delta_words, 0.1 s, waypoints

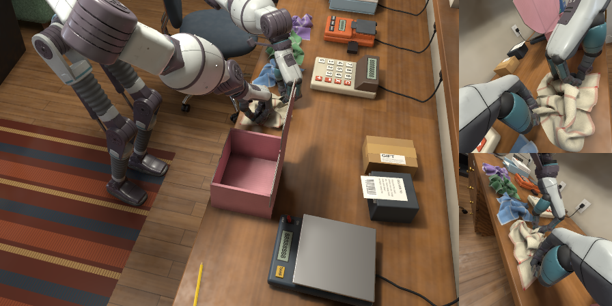R 83 975 1020, 0 100 -1, 90 1 44, 0, tips 22 57 148, 30 69 152, 6 67 150. L 196 974 1121, 0 100 0, -52 0 85, 0, tips 20 -51 151, 28 -69 153, 6 -66 152. Base. Camera 1743, 0 75 66, 100 0 0

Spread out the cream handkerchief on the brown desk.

R down 1 tipaway 1t503518491i499485494m500497499 L down 3 tipaway 1t506472487i501521491m500505498 B500500500
